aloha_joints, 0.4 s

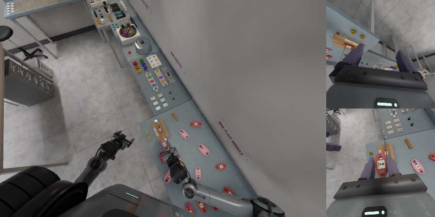R joints 18 36 -101 115 41 -38 -158, 265 26 218, 58 54 -61, 68 -73 0, 35. L joints -52 14 0 128 0 -50 1, 230 291 183, 44 5 -90, 19 97 15, 94. Torso joints 657. Base. Camera 213 18 984, 34 11 -93, 32 -95 0
[-0.905, 0.245, 0.001, 2.231, -0.004, -0.876, 0.009, 1.00, 0.316, 0.626, -1.762, 2.011, 0.719, -0.658, -2.757, 0.37, 0.657, 0.000, 0.000, 0.000]

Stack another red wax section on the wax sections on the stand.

[-0.906, 0.245, 0.001, 2.231, -0.005, -0.876, 0.010, 1.00, 0.451, 0.485, -1.619, 1.837, 0.386, -0.711, -2.508, 0.00, 0.657, 0.000, 0.000, 0.000]
